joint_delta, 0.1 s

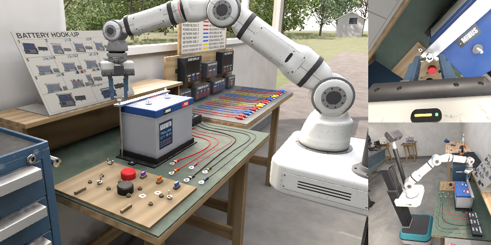R joints -16 49 56 0 74 56, 729 187 246, 0 0 -100, -65 -76 -1, 37. Torso joints 467. Base. Camera -48 1008 487, 50 -82 -30, -85 -52 1

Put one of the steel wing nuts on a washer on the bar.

R499503496499501776494 B500500500
